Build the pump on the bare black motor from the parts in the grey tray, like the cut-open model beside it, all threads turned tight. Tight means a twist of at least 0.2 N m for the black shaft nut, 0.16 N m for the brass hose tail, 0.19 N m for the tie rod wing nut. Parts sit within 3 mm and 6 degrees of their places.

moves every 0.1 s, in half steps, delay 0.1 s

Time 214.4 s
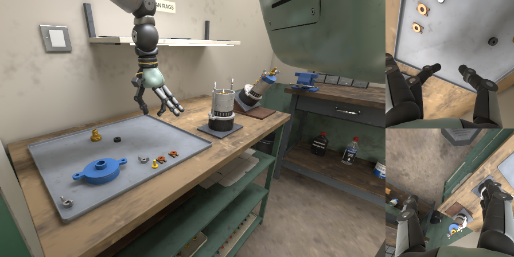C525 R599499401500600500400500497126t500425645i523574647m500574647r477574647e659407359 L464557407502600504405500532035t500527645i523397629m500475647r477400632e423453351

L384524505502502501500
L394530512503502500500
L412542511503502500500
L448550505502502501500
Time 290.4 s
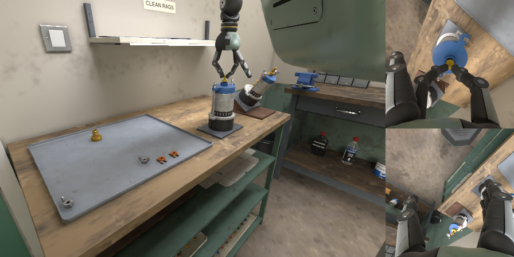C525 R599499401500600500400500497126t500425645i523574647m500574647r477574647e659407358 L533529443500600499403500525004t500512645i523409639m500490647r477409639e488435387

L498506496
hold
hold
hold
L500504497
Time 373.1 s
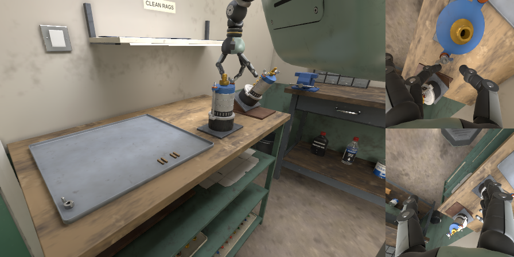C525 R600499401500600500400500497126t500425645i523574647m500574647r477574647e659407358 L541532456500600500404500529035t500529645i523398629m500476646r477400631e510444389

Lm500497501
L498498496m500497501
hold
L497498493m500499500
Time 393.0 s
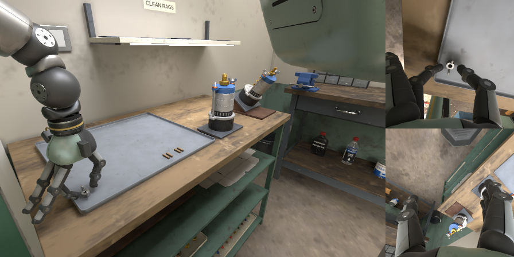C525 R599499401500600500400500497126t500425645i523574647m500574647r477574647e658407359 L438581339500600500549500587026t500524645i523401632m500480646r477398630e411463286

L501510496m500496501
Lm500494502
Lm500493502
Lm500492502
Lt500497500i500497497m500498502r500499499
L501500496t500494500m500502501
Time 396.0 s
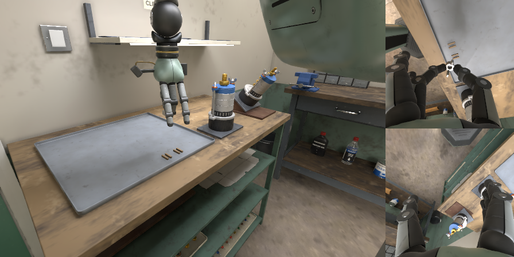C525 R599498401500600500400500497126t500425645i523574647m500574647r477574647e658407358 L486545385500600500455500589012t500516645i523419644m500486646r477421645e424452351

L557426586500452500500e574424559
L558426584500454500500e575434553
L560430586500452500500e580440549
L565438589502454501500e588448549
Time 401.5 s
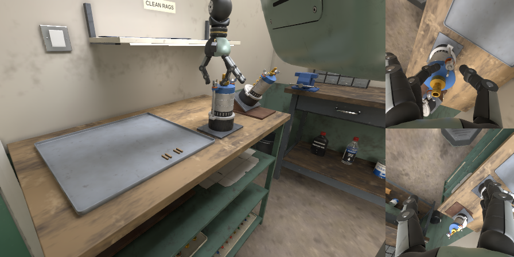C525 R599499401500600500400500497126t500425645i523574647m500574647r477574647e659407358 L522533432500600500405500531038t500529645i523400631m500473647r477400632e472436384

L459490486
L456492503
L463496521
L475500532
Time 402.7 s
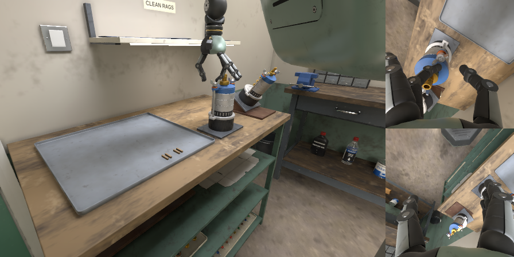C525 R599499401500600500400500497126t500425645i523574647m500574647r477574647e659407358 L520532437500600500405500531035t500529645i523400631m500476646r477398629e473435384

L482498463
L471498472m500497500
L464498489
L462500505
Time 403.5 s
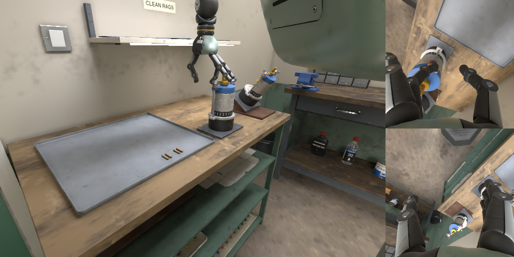C525 R599499401500600500400500497126t500425645i523574647m500574647r477574647e659407358 L511532434500600500405500531042t500529645i523400631m500469647r477398629e465436381

L531498522
L537500506m500502499e538498512
L538500488m500499500
L528498473m500497500
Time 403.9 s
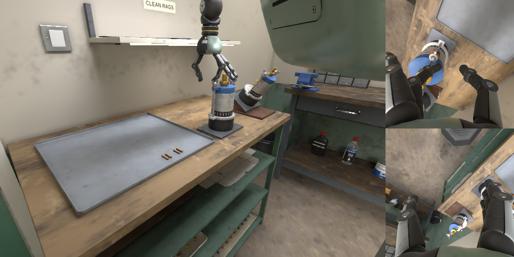C525 R599499401500600500400500497126t500425645i523574647m500574647r477574647e659407358 L517532439500600500405500531035t500529645i523400631m500476646r477398629e472436384

L512498462
L501498464m500496501
L495498479
Lm500497500
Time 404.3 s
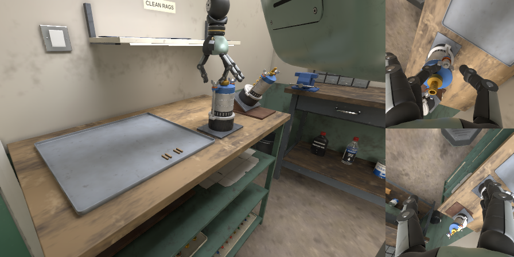C525 R599499401500600500400500497126t500425645i523574647m500574647r477574647e659407358 L521532432500600500405500531037t500529645i523400631m500474646r477398629e470435383

hold
L501500498
Lm500501500
L498498496
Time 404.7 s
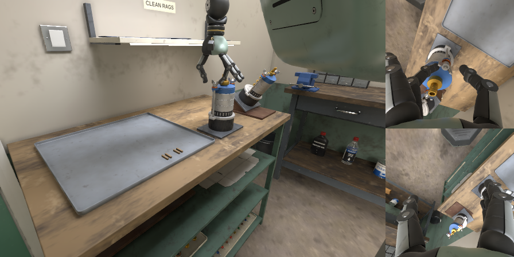C525 R599499401500600500400500497126t500425645i523574647m500574647r477574647e659407358 L520532432500600500405500531040t500529645i523400631m500471646r477398629e470435383

L489498488
L478498480m500501500
L467498484
L460498499m500502500
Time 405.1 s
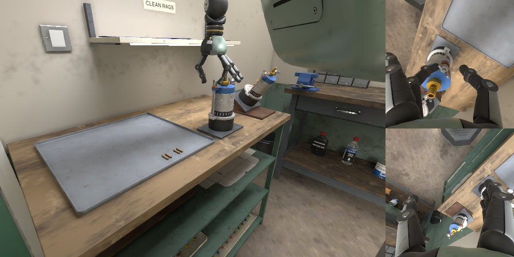C525 R599499401500600500400500497126t500425645i523574647m500574647r477574647e659407358 L518532430500600500405500531040t500529645i523400631m500471647r477398629e467435382

L465500515m500503500
L478500528
L498500535m500504499
L512498535
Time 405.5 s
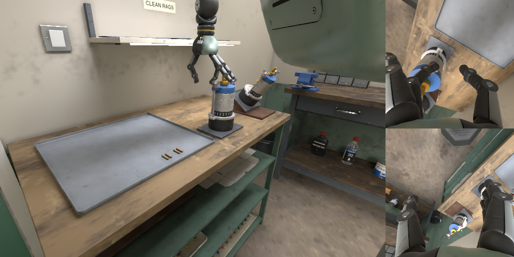C525 R599499401500600500400500497126t500425645i523574647m500574647r477574647e659407358 L511532433500600500405500531040t500529645i523400631m500472647r477398629e464435381

L526498526m500503499
L536500511
L537500492
L532500476m500497501
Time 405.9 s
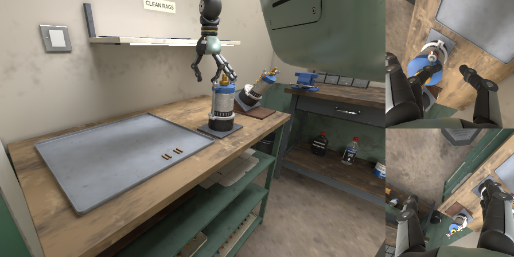C525 R599499401500600500400500497126t500425645i523574647m500574647r477574647e659407358 L516532439500600500405500531034t500529645i523400631m500477646r477398629e471436384

L518500464
L501500460m500496501e486492492
L486498464m500496501
L472498471
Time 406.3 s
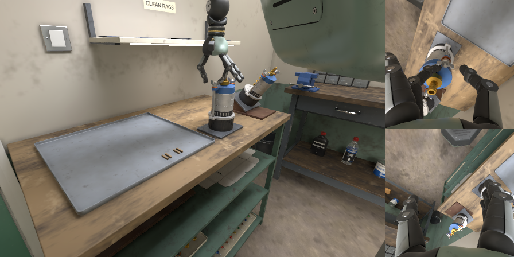C525 R599499401500600500400500497126t500425645i523574647m500574647r477574647e659407358 L521533433500600500405500531036t500529645i523400631m500475646r477398629e470436383

L463498486m500498501
L459498503
L467500519m500501500
L481500531m500503499
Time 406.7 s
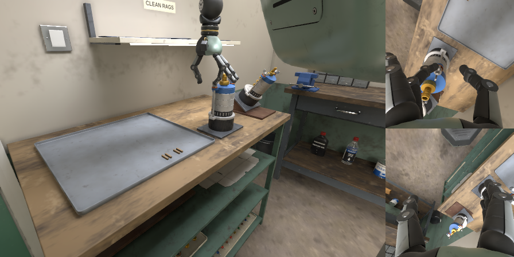C525 R599499401500600500400500497126t500425645i523574647m500574647r477574647e659407358 L514532430500600500405500531042t500529645i523400631m500469648r477398629e464435381

L500500534m500504499
L516498533m500504499
L528498522m500504499
L536500511m500503499
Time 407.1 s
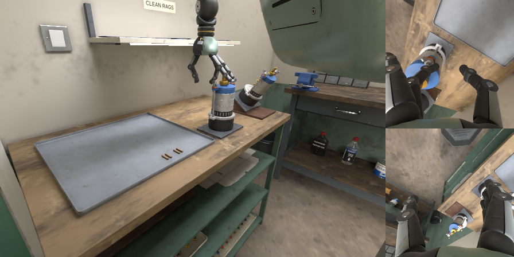C525 R599499401500600500400500497126t500425645i523574647m500574647r477574647e659407358 L513533437500600500405500532039t500529645i523400631m500472647r477398629e468436383

L538500490
L532500476m500498500
L515498464m500497501
L499498460m500496501
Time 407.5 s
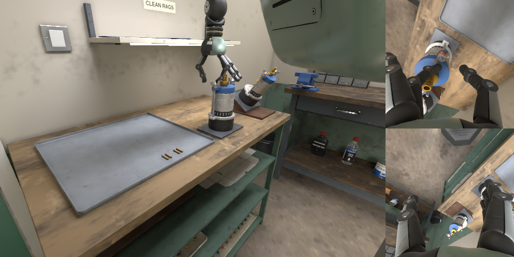C525 R599499402500600500400500497126t500425645i523574647m500574647r477574647e659407358 L520533437500600500405500531035t500529645i523399631m500476646r477398629e472437384

L493488471i500497497
L495478487m500497501
L502476497e508484499
L510480500
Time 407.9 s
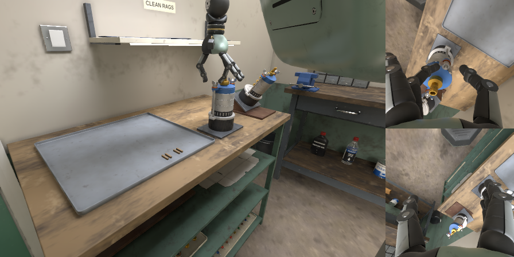C525 R599499401500600500400500497126t500425645i523574647m500574647r477574647e659407358 L520531431500600500405500531039t500529645i523399631m500472647r477398629e469435383

L513486502m500501500
L512492501
L507496500
hold
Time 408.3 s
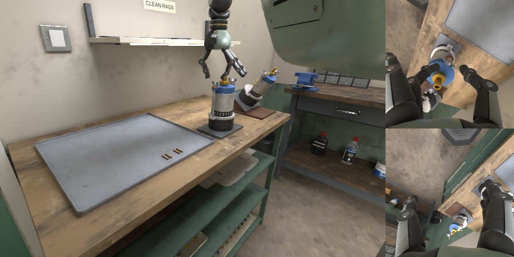C525 R599499401500600500400500497126t500425645i523574647m500574647r477574647e659407358 L522528432500600500405500531039t500529645i523400631m500472647r477398629e471433383

hold
hold
hold
L500490497
L500482497500502500500
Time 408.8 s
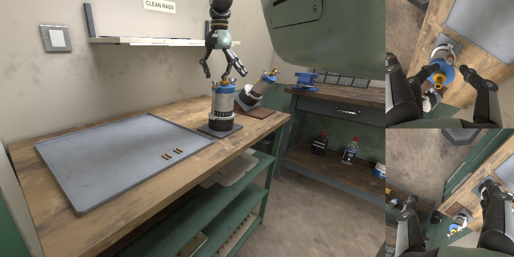C525 R599499401500600500400500497126t500425645i523574647m500574647r477574647e659407358 L523528432500600500405500531039t500529645i523400631m500472647r477398629e472433383

L500472497
L500470497500502500500e510476492
L500478497
hold
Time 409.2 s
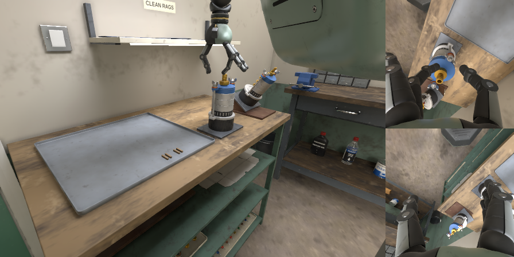C525 R599499401500600500400500497126t500425645i523574647m500574647r477574647e659407358 L523523432500600500405500533039t500529645i523400631m500472647r477398629e472429382

hold
hold
hold
Lt500507502i500501500m500494501r500504503
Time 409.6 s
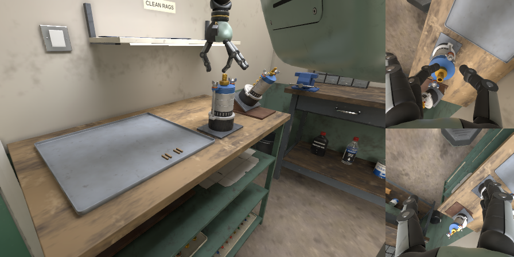C525 R599499401500600500400500497126t500425645i523574647m500574647r477574647e659407358 L523522432500600500406500533039t500529645i523400631m500472647r477398629e472429381

Lt500522504i500509506m500480503r500513509
Lt500537502i500519512m500463502r500522514
Lt500537499i500517510m500461499r500524514
Lt500531496i500516507m500474497
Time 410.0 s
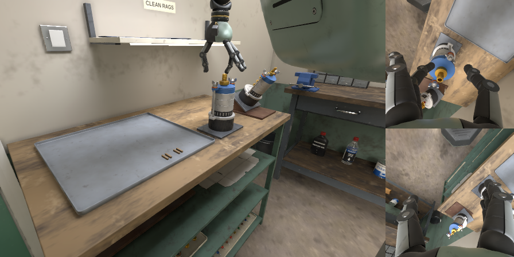C525 R599499401500600500400500497126t500425645i523574647m500574647r477574647e659407358 L523522432500600500406500533072t500545649i523410640m500455650r477408637e472429381

Lm500485496r500510505
Lt500511497
Lt500505498
Lt500500499i500501499m500501499r500503500
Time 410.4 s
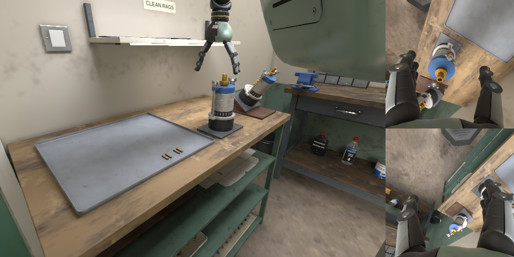C525 R599499401500600500400500497126t500425645i523574647m500574647r477574647e659407358 L523522432500600500405500533126t500574646i523427647m500428647r477425646e472429381

L500500497t500495500i500504500m500505500r500506501
L498502499t500492500i500508500m500509500r500509500
L497504498t500490500i500510500m500510500r500510500
L498504496t500490500i500511500m500511500r500511500
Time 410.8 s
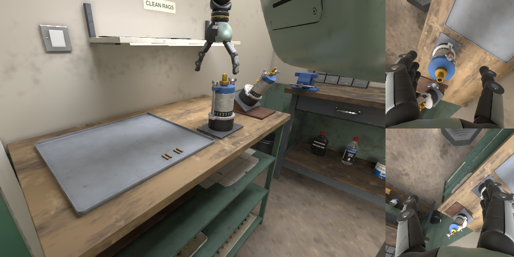C525 R599499401500600500400500497126t500425645i523574647m500574647r477574647e659407358 L523522432500600500405500533121t500571646i523431647m500432647r477431647e472429381

L500504497t500492500i500511500m500511500r500511500
L500502497t500493499i500511500m500511500r500511500
L500502497t500494499i500511500m500511500r500511500
L500504497t500494499i500511500m500512500r500511500
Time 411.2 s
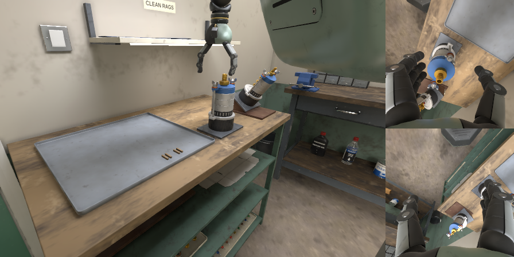C525 R599499401500600500400500497126t500425645i523574647m500574647r477574647e659407358 L523523432500600500406500533098t500561646i523444647m500445647r477445647e472429382

L500504497t500493500i500511500m500512500r500511500
L500502497t500492500i500511500m500512500r500511500
L500502497t500490500i500511500m500512500r500512500
L500504497t500490500i500512500m500512500r500512500
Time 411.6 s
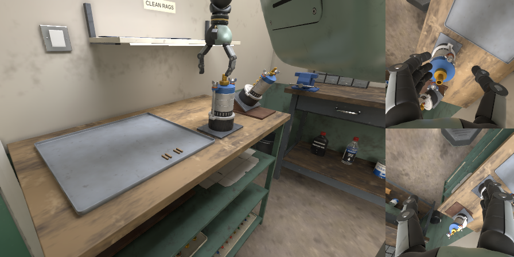C525 R599499401500600500400500497126t500425645i523574647m500574647r477574647e659407358 L523524432500600500405500533078t500554645i523457647m500459647r477457647e472430382

L500504497t500490500i500512500m500512500r500512500
L498504496t500490500i500512500m500512500r500512500
Lt500490500i500511500m500505500r500511500
L500502497t500489500i500506500m500505500r500506500
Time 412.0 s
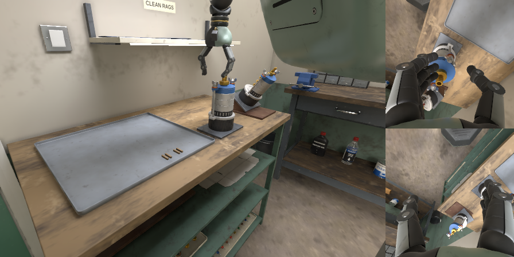C525 R599499401500600500400500497126t500425645i523574647m500574647r477574647e659407358 L523526432500600500406500533054t500543645i523470647m500472647r477471647e472431382

L500504497t500489500i500505500m500504500r500504500
L500504497t500488500
L498504499i500501500m500501500
L498504499t500497499i500503499m500503499r500503499
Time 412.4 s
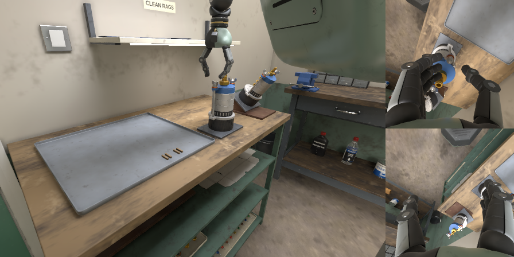C525 R599499401500600500400500497126t500425645i523574647m500574647r477574647e659407358 L523526432500600500405500533037t500532645i523478647m500477647r477477647e472431382

L500504497t500498500i500500499m500501500r500501500
Lt500496500
L500502497t500497499i500501500r500501500
L500504497t500494498i500503500m500502499r500503499
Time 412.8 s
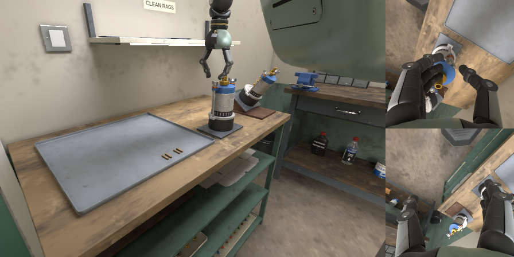C525 R599499401500600500400500497126t500425645i523574647m500574647r477574647e659407358 L523528432500600500405500533031t500527645i523479646m500479647r477479647e472432382

Lt500497500i500500501m500499500r500499500
Lt500498500i500499500m500501500r500501500
Lt500500501m500499500r500498500
Li500499500r500499500
Lm500499500
hold
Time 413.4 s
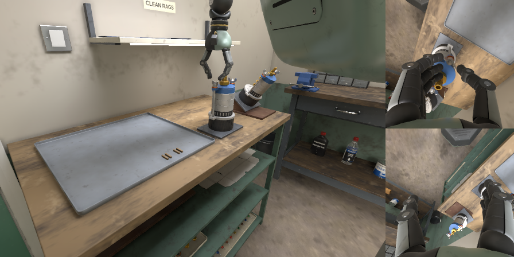C525 R599499401500600500400500497126t500425645i523574647m500574647r477574647e659407358 L523528432500600500405500533027t500523645i523479646m500479646r477479646e472432383

L500506497
L500518497
L498528496
L498530496
L498522496
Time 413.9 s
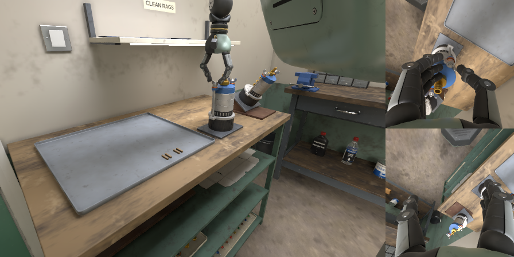C525 R599499401500600500400500497126t500425645i523574647m500574647r477574647e659407358 L523532432500600500405500533027t500523645i523479647m500479646r477479646e472434383

L500508497
hold
hold
hold
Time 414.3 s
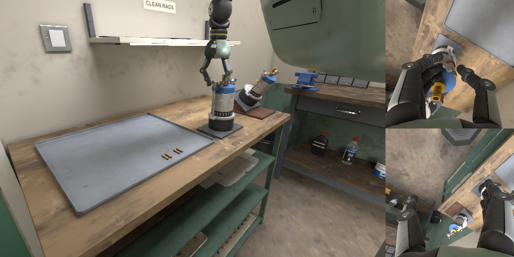C525 R599499401500600500400500497126t500425645i523574647m500574647r477574647e659407358 L523535432500600500405500533027t500523645i523479647m500479646r477479646e472436384

hold
Lt500496500i500503500m500503500r500503500
Lt500495500i500505500m500504500r500505500
Lt500495500m500504500
Lt500495500i500505500m500504500r500505500
Lt500495500i500505500m500504500r500505500
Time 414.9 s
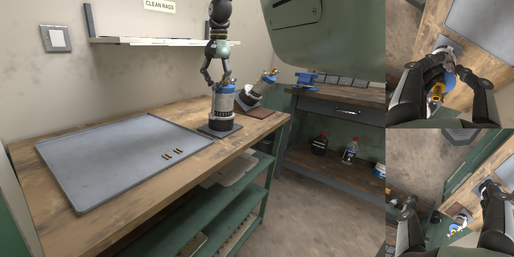C525 R599499401500600500400500497126t500425645i523574647m500574647r477574647e659407358 L523535432500600500405500533020t500519645i523483647m500482646r477483646e472436384

Lt500499500i500505500m500504500r500505500
Lt500501500i500505500m500504500r500505500
Li500505500m500499500r500505500
Li500505500m500499500r500505500
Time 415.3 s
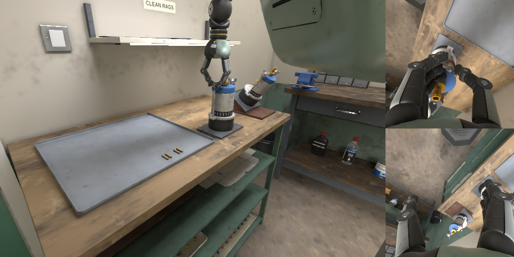C525 R599499401500600500400500497126t500425645i523574647m500574647r477574647e659407358 L523535432500600500405500533016t500519645i523488647m500485647r477488647e472436384

Li500505500r500505500
Li500505500r500505500
Lt500496498i500501499m500502499r500501499
Lt500490496i500503498m500505498r500503498
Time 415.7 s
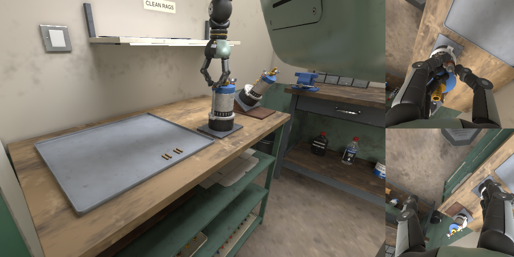C525 R599499401500600500400500497126t500425645i523574647m500574647r477574647e659407358 L523535432500600500405500533018t500519645i523494647m500484647r477494647e472436384

Lt500484494i500505497m500508497r500505497
Lt500484494i500506497m500509497
Lt500486495
Lt500488495i500502499m500510497r500502499
hold
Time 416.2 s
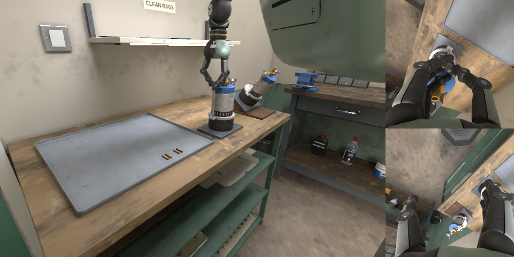C525 R599499401500600500400500497126t500425645i523574647m500574647r477574647e659407358 L522535432500600500405500533013t500514644i523499643m500484646r477498644e472436384

hold
L501498498500512500500
L497498500500524500500
L497498500500544500500m500511496e510488500
L500498500500566500500m500512496
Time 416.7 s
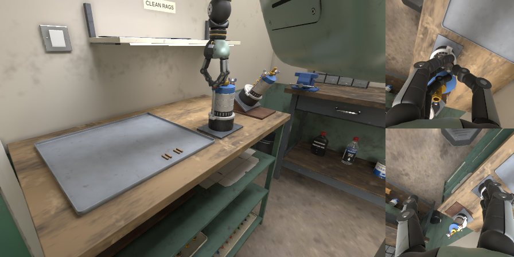C525 R599499401500600500400500497126t500425645i523574647m500574647r477574647e659407358 L522535432500600500409500541013t500514644i523499643m500483647r477499643e472436384

L500498500500584500500t500490496
L500498500500596500500m500513496
L501498498501600498500
L501498498501602498500e512492501
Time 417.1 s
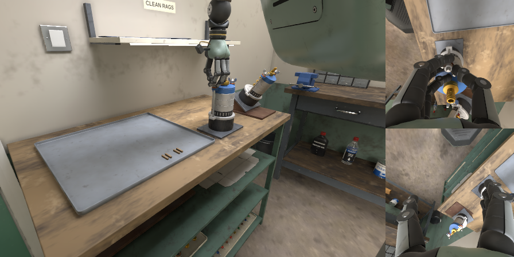C525 R599499401500600500400500497126t500425645i523574647m500574647r477574647e659407358 L522535432500600500448500585013t500513644i523499643m500483647r477499643e474432383

L501498498500604500500e508504503
L501498498500602500500e507506505
L502498497500602500500e505506503
L502498497500602500500
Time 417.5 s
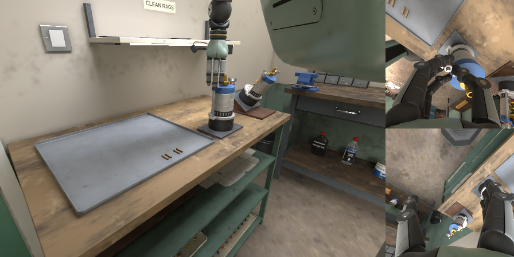C525 R599499401500600500400500497126t500425645i523574647m500574647r477574647e659407358 L523535433500600500522500598013t500513644i523499643m500483647r477499643e475431383

L501498496500602500500e504500501
L501498496501600498500
L501500496498586499500e500506503
L501498496500570500500
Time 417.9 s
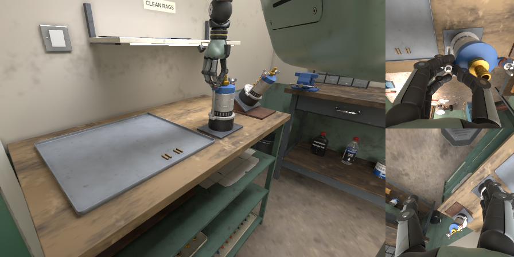C525 R599499401500600500400500497126t500425645i523574647m500574647r477574647e659407358 L523535432500600500583500555013t500513644i523499643m500483647r477499643e476430383

L501498496500554500500i500501500m500514495r500501500
L501498496500540500500
L500498497500534500500e500508503
L500498497500532500500e495514504
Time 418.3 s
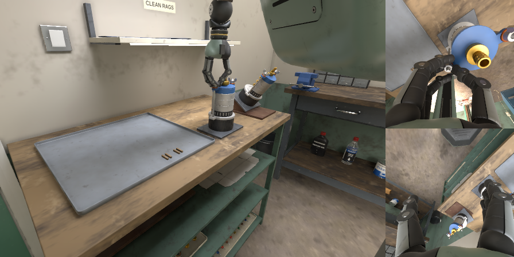C525 R599499401500600500400500497126t500425645i523574647m500574647r477574647e659407358 L523535432500600500599500516013t500513644i523500643m500483647r477500643e477429383

L498498496501532498500
L498498496501532498500
L500498497500532500500
L500498497500532500500e502508504
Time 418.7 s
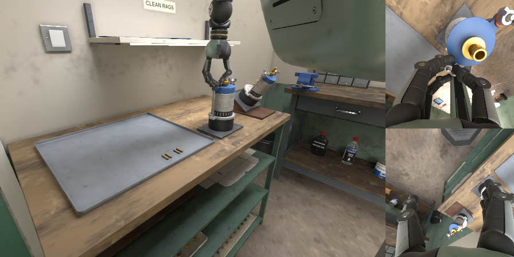C525 R599499401500600500400500497126t500425645i523574647m500574647r477574647e659407358 L523535432500600500600500492013t500513644i523500643m500483647r477500643e475430383

L498498496500534500500e495514504
L498498496500532500500
L498500496500524500500
L498498496500516500500
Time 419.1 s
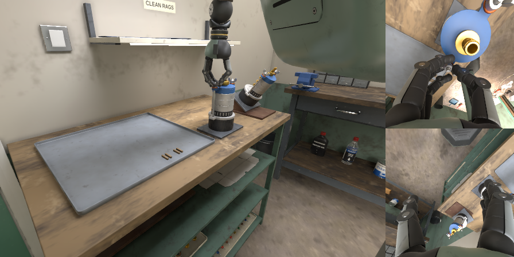C525 R599499401500600500400500497126t500425645i523574647m500574647r477574647e659407358 L523535432500600500595500468013t500513644i523500643m500483647r477500643e475431383

L498498496500512500500
L500500497501512498500t500491496m500515494
L500498497501512498500
L498498496498512499500m500513495
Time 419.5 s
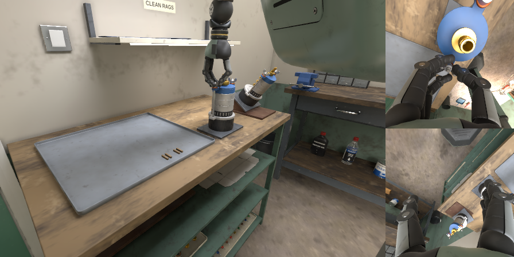C525 R599499401500600500400500497126t500425645i523574647m500574647r477574647e659407358 L523535432500600500591500459013t500513644i523500643m500483647r477500643e475430383

L498500496498512499500
L500498497500512500500m500514494
L498498496502514501500
L498498496500514500500
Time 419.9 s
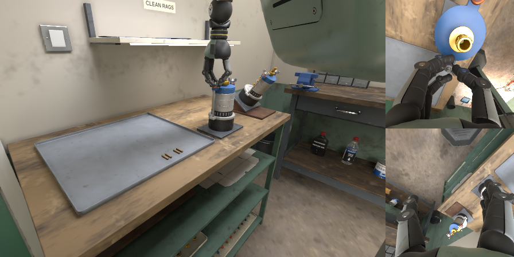C525 R599499401500600500400500497126t500425645i523574647m500574647r477574647e659407358 L523535432500600499588500452013t500513644i523500643m500483647r477500643e476430383

L498498496500512500500
L498498496501512498500
L498498496501512498500
L498498496500512500500
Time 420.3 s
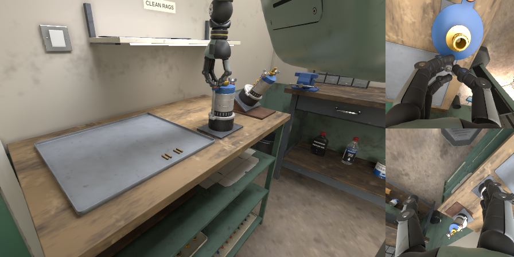C525 R599499401500600500400500497126t500425645i523574647m500574647r477574647e659407358 L523535432500600500584500445013t500513644i523500643m500483647r477500643e476429383

L498498496500514500500
L498498496500514500500
L498498496500512500500
L498498496500512500500
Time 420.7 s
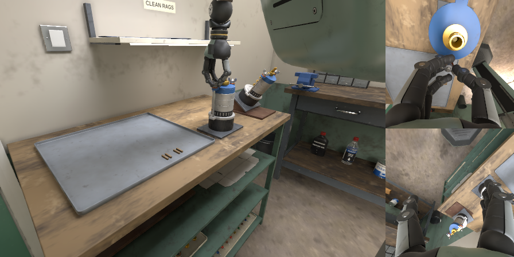C525 R599499401500600500400500497126t500425645i523574647m500574647r477574647e659407358 L523535431500600500579500438013t500513644i523500643m500483647r477500643e476429382

L498498496500514500500
L498498496500514500500
L498498496500514500500
L498498496501512498500
